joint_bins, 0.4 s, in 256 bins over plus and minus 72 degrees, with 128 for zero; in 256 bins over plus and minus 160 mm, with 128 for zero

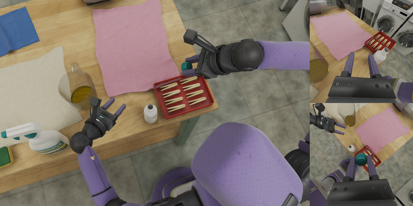R joints 124 41 -102 114 -81 52 -162, 377 -13 355, 41 49 -77, 82 -56 9, 26. L joints 10 31 10 94 -92 67 -57, 407 202 158, 59 -71 -38, -75 -65 6, 34. Torso joints 464. Camera 96 175 994, 31 -11 -94, -31 -95 0

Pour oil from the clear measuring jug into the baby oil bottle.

128 128 128 128 128 128 128 1 136 130 123 133 96 120 162 128 127
